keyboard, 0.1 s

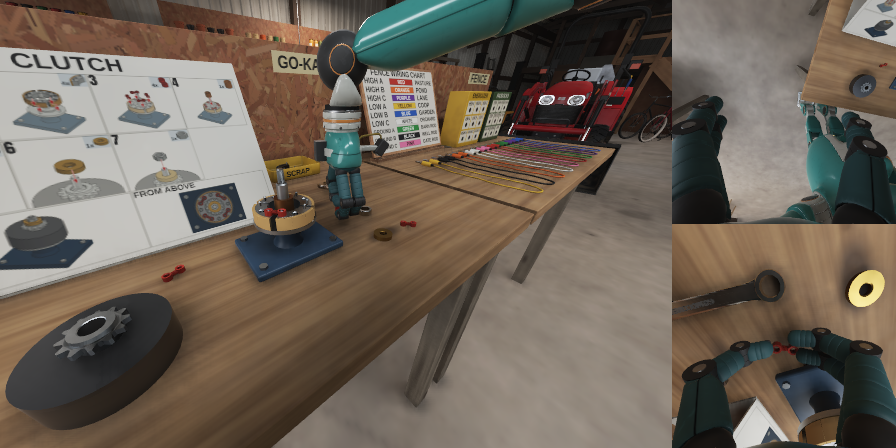R 10 194 388, 0 100 0, 32 0 -95, 18, tips 0 -19 129, 12 12 128, -12 20 131. L -489 -215 -111, 0 100 0, 70 0 72, 126, tips 0 75 145, 12 -74 147, -12 -74 147. Base. Head -46 30. Camera 212, 0 50 87, 100 0 0

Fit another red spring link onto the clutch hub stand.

R> a4 r16 s7 e1 x15
